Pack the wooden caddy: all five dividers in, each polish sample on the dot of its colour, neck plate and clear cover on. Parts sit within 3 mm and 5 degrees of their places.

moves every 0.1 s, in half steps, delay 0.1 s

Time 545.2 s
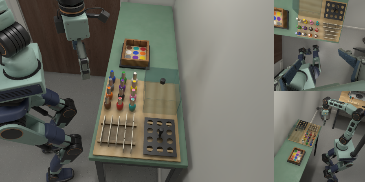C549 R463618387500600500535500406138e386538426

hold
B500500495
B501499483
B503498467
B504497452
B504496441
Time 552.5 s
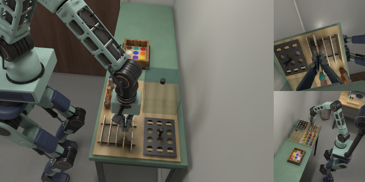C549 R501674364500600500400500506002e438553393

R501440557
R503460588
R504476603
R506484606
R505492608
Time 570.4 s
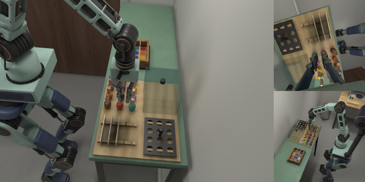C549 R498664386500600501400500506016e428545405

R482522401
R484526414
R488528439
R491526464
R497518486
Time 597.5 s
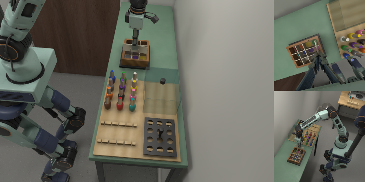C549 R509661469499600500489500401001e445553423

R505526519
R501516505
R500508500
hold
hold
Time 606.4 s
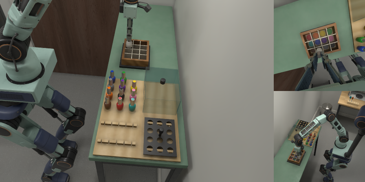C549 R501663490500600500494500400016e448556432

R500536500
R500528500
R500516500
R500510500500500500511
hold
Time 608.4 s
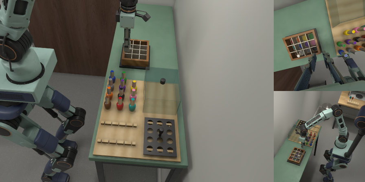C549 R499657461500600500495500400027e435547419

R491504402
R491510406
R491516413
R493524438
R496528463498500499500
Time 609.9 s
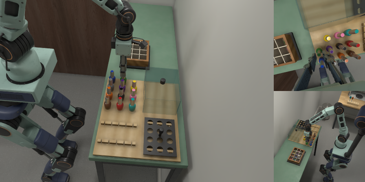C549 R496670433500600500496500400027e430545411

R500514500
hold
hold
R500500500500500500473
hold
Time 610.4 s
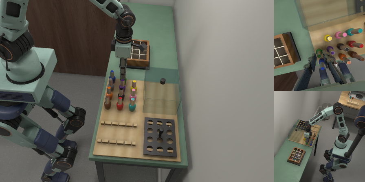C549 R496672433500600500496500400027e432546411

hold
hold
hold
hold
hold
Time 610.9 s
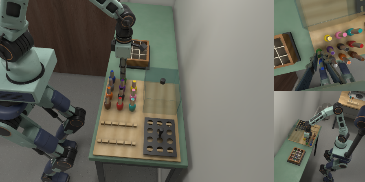C549 R496672433500600500496500400016e432546411

hold
R500480500
R502460504
R512438519
R523428535
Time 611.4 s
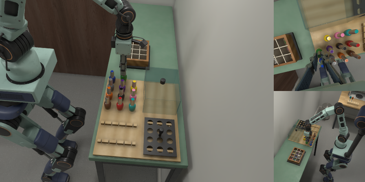C549 R496666433500600500496500400016e430545411

R537430555
R547440573500502500500e533512508
R553458583
R557468588
R557482588
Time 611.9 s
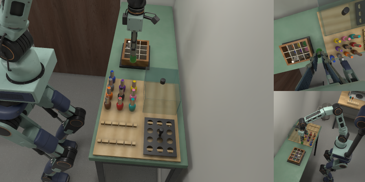C549 R508650451500600499495499400016e434546414

R555492584
R544504566
R531512546
R516514524503502499500
R505512508
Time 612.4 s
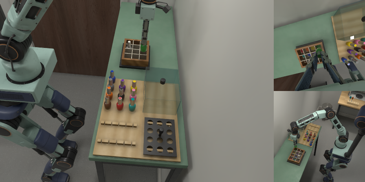C549 R519650469500600499495499400016e449556422

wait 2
R500500500
hold
R500502500
R500512500
R499528497
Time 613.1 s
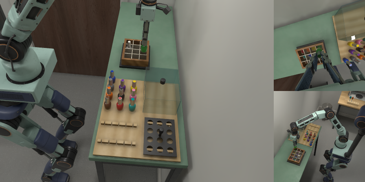C549 R520651469500600500494500400016e450556422

R501540498
R500544500
R500538500
R498532499
R500536500
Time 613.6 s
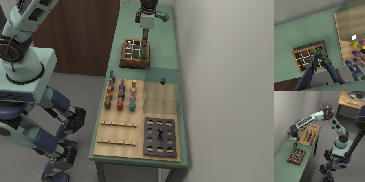C549 R520661469500600500494500400016e453559423

R500540500
R500538500
R500528500
R500516500
R500508500500500500511
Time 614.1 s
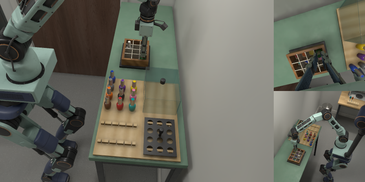C549 R520671469500600500494500400016e456561424

hold
hold
hold
hold
hold
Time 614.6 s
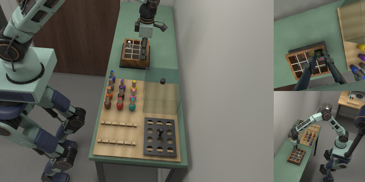C549 R520672469500600500494500400027e456562424

R500482500
R498462499
R494444494
R484438484e466472482
R458456461500498500500e450460470
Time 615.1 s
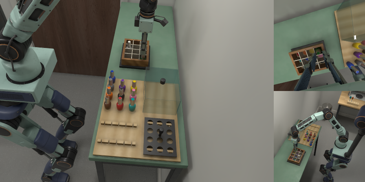C549 R519663468500600500494500400027e453559423

R436486439
R427500431
R425502430
R425504427
R426504428
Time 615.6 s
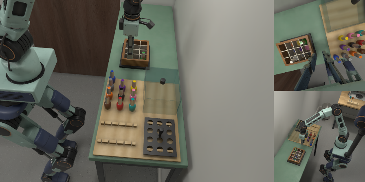C549 R501660451500600500495500400027e436547415

R429508432
R433510437497498501500
R448512450
R465514465499500502500
R483514481
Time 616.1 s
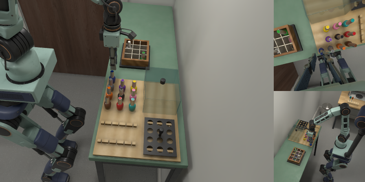C549 R484662435501600500496500400027e417540415

R494510494
R498506499
hold
hold
hold
R501512503
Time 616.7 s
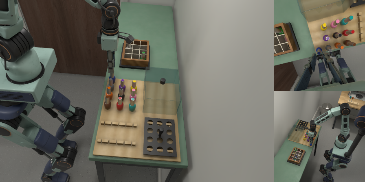C549 R483664433500600500495500400027e416540415

R499526502
R499532502
R500530500
R500522500
R500514500
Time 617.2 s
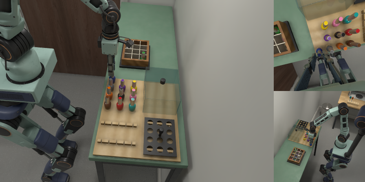C549 R483670434500600500495500400027e421541413

hold
hold
R500500500500500500473
hold
hold
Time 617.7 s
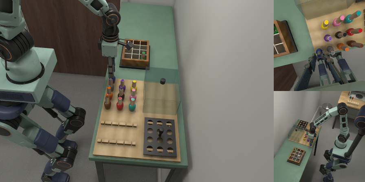C549 R483672434500600500495500400025e422542413

hold
hold
hold
hold
hold
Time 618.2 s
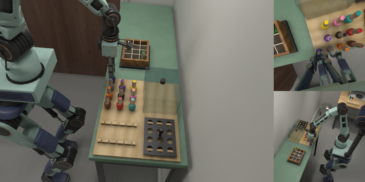C549 R483672434500600500495500400016e422542413

R500482500
R501464503
R509446520
R521438538
R532442559
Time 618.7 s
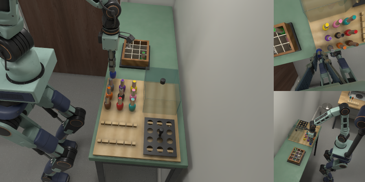C549 R484663436500600500495500400016e418540415

R538452574
R541460583
R544466587
R547474589e560524508
R545482588503502499500e565528513
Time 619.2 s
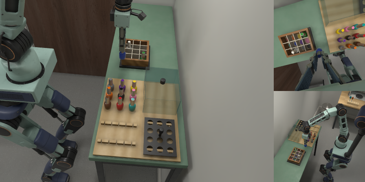C549 R495651458500600499495499400016e425543418

R547486589e564530522
R546488590e565534532
R545494588
R541500580501500498500
R530508562
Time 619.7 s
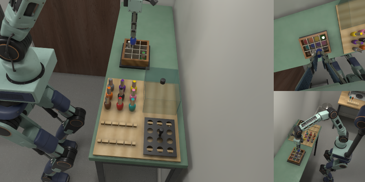C549 R507648482499600500495500400016e443552425

R522514541
R512512519
R504510505
hold
hold
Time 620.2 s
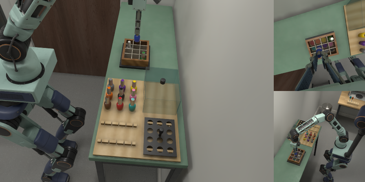C549 R511651489500600500494500400016e450558431

hold
R500514500
R500528500
R500542500
R500546500
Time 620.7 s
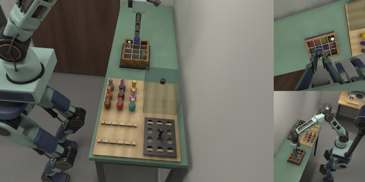C549 R511655489500600500494500400016e451558431

R500542500
R499534502
R499536502
R500540500
R501536498
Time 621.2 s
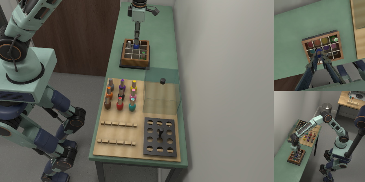C549 R511667490500600500494500400016e454561432

R501528498
R500516500
R499508502500500500511
R500506500e505504496
R500506500e506504494
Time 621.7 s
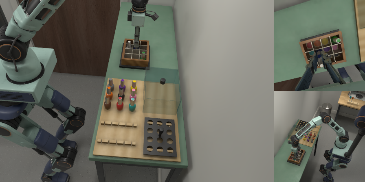C549 R511672489500600500494500400019e456563433

hold
hold
hold
hold
R500482500
R500462500
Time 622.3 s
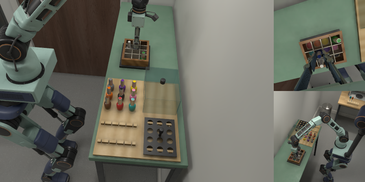C549 R511672489500600500494500400027e457564432

R500442493
R500434481
R497448450
R496472416
R497490400
